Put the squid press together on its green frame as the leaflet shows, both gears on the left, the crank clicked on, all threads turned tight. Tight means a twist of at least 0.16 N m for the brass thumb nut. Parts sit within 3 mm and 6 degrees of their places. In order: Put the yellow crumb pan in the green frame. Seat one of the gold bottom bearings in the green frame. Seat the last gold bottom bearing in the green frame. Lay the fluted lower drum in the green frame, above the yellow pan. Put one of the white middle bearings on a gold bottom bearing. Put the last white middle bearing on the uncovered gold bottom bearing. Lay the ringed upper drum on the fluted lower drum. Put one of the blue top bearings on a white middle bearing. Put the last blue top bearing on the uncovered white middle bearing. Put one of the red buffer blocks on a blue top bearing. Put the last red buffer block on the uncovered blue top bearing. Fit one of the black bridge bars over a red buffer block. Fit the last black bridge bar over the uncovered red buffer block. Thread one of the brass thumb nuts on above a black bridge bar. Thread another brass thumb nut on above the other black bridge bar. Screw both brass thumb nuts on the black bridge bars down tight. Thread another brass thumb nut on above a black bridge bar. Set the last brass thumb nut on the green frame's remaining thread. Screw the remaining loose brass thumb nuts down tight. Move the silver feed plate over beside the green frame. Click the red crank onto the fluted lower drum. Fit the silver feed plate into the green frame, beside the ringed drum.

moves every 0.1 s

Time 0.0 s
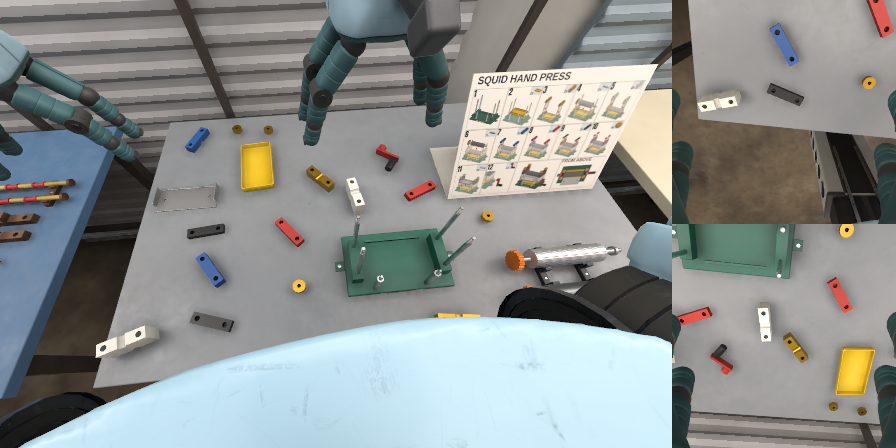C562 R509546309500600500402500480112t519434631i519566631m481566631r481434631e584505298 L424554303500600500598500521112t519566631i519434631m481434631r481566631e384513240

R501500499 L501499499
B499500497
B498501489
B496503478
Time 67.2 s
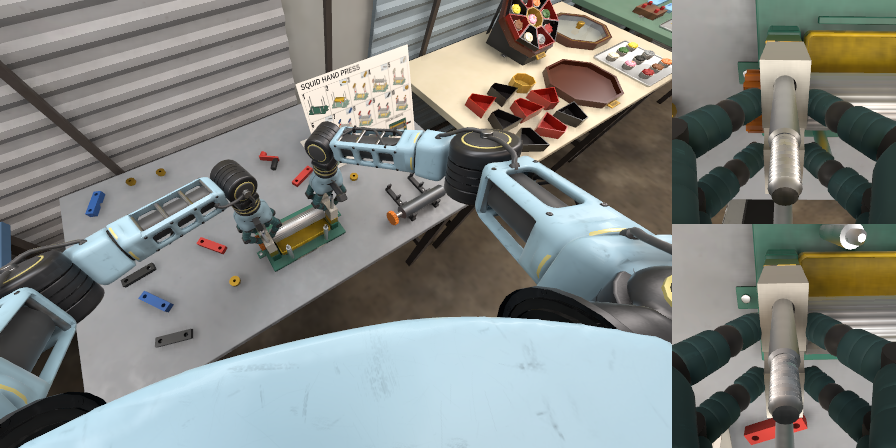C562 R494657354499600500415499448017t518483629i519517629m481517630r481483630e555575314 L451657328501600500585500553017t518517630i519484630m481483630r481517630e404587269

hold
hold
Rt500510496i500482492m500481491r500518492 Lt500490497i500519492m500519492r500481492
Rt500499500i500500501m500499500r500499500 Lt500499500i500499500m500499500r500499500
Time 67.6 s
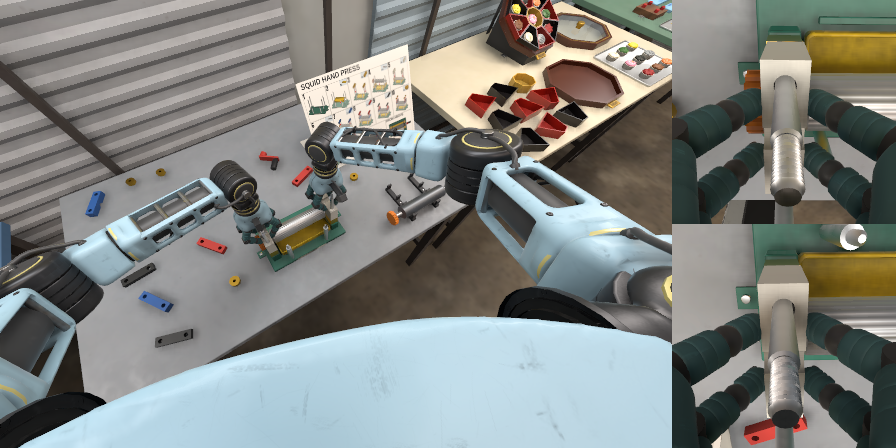C562 R494657354498600500415499448018t518483629i519517629m481517630r481483630e555575314 L451657328501600500585500553018t518518630i519483630m481483630r481517630e404587269

Rt500498500i500502500m500502500r500498500 Lt500502500i500498500m500498500r500502500
Rt500496500i500504500m500504500r500496500 L501500499t500504500i500496500m500496500r500504500
Li500497500m500497500
hold
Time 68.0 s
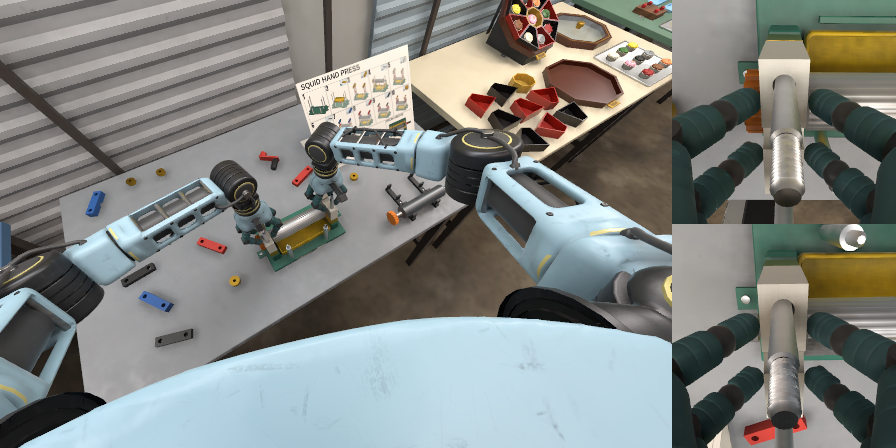C562 R494657354498600500415498448026t518478630i519521630m481521630r481479630e555575314 L451657328501600500585500553026t518522630i519479630m481479630r481521630e404587269

Ri500502500m500503500r500498500 Li500498500m500498500r500502500
Rt500498501i500503501m500503501r500497501 Lt500502500i500497500m500497500r500503500
R500494499t500497501i500503501m500503501 L500494499t500502501i500497501m500497501
R500484499i500503501 L500485499t500503501
R503467499500502500500t500496501i500504501m500503501r500496501 L500473499500501500500t500504501i500496501m500496501r500504501
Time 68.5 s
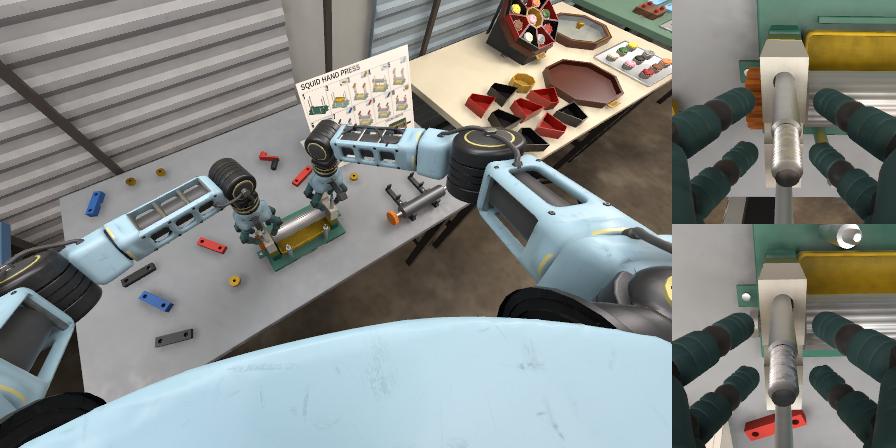C562 R494655354498600500415498448031t518476630i519524631m481524631r481476631e556574314 L451655328501600500585500553031t518524631i519476631m481476631r481524630e403586269

R507448498500506500500m500503500r500497500 L499464499499502500500m500497500
R517434496500513500500t500496500i500504500m500505500r500495500e531470508 L497458500499505501500t500505500i500495500m500495500r500506500
R533428495499522500500t500497500i500503500e544467505 L493454501498507501500i500496500m500496500r500504500
R552436494499530500500t500496500i500504500m500504500r500496500 L487454501498509501500t500506500i500494500m500494500r500506500
